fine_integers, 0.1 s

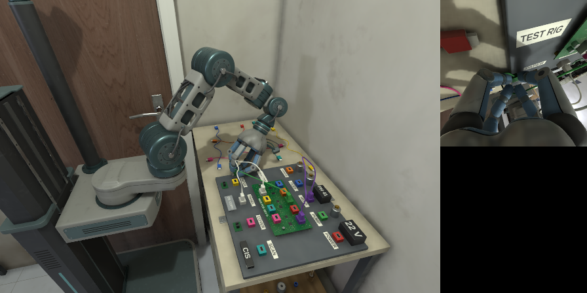R 453 19 33, -63 -27 -73, -55 -51 66, 13, tips 0 -17 156, 23 0 158, 0 15 154, -13 0 153. Base. Camera 295 -598 562, 14 82 -56, 98 -20 -5
45348,1889,3278,22411,-11029,-6398,1305,0,-1725,15554,2328,0,15770,0,1480,15424,-1258,0,15327,0,0,0

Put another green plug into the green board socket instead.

44992,2374,2531,21861,-10926,-7383,1724,0,-1808,15650,1677,0,15618,0,1829,15622,-1858,0,15627,9,0,-6
